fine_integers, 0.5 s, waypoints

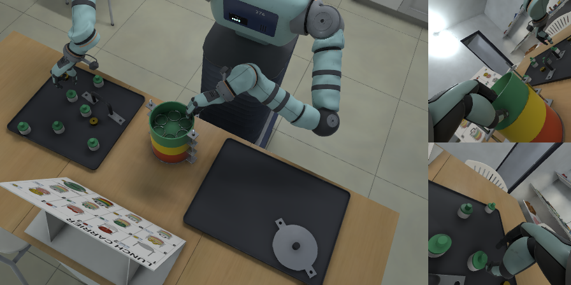R 554 -463 78, 0 1 -100, 73 -68 0, 17, tips 13 19 105, 13 60 106, 6 37 62. L 514 -31 138, 33 -29 -90, -72 54 -44, 0, tips 14 -36 102, 17 -46 104, 3 -47 104. Base. Camera 1118 222 1125, -48 -13 -87, -40 91 8
55393,-46325,7826,-28761,-12532,-50,1708,1251,1878,10469,1265,6008,10572,557,3684,6218,51438,-3067,13777,-12838,25991,-6222,0,1383,-3649,10221,1710,-4601,10414,328,-4741,10389,0,0,0

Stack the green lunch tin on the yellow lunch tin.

55383,-46337,7835,-28775,-12536,-45,1736,1264,1852,10472,1262,6007,10570,552,3625,6146,51437,-2986,13639,-12829,25966,-6256,934,1438,-2799,10240,1750,-5249,10466,337,-5442,10429,-6,-8,3
